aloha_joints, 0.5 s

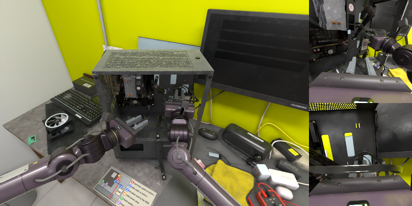R joints 25 12 -44 94 48 -19 8, 687 -108 309, 98 -12 16, -12 -99 -2, 13. L joints 42 58 -67 117 4 -11 61, 568 50 259, 72 -68 -14, -69 -72 0, 26. Torso joints 707. Base. Head 0 38. Camera 142 1 679, 79 0 -61, 0 -100 0
[0.737, 1.021, -1.162, 2.038, 0.065, -0.186, 1.071, 0.24, 0.439, 0.205, -0.767, 1.633, 0.845, -0.332, 0.136, 0.12, 0.707, 0.000, 0.000, 0.000, -0.001, 0.658]

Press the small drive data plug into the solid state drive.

[0.737, 1.020, -1.162, 2.038, 0.065, -0.186, 1.070, 0.24, 0.473, 0.131, -0.720, 1.608, 0.883, -0.448, 0.103, 0.00, 0.707, 0.000, 0.000, 0.000, -0.002, 0.659]
